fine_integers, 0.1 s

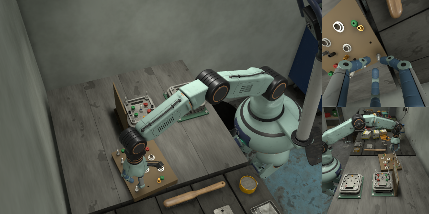R 623 170 97, -2 0 -100, 81 59 -2, 26, tips 0 -22 147, 18 10 146, -18 11 146. Base. Camera 791 884 1287, -24 -64 -73, -94 34 1
62268,17017,9737,-14192,-27859,163,2628,0,-2154,14681,1816,1035,14641,-1816,1052,14649,0,0,0

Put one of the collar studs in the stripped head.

62959,17646,9037,-14122,-27975,44,2686,0,-2184,14605,1908,1038,14615,-1839,1120,14626,10,-23,0
